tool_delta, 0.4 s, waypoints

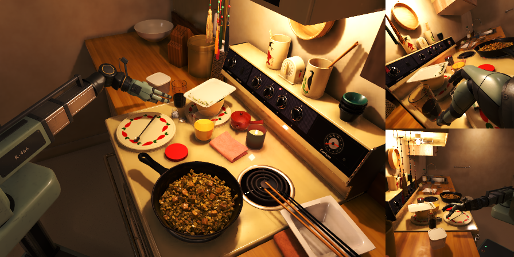R -135 659 1023, 63 59 50, 64 -4 -77, 85, tips 15 -3 125, 24 97 125, 6 97 125, -10 40 66. Camera 1676, 0 64 77, 100 0 0

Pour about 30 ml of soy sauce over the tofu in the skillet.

R505495512495516508499t500501500i500499500m500500500r500501499
